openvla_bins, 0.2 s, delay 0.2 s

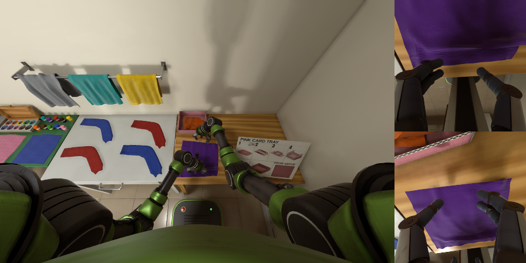R 35 61 1001, 0 54 84, 99 13 -8, 63, tips 0 -41 146, 12 39 146, -12 39 146. L -4 264 871, 0 54 84, 99 13 -8, 63, tips 0 40 145, 12 -39 146, -12 -39 146. Base. Head 0 57. Camera 950, 0 -54 -84

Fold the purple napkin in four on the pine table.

124 132 132 128 127 127 128 128 128 128 128 128 128 128 128 128 127 131 133 128 125 124 127 128 128 128 128 128 128 128 128 128 128 128 128 128 128
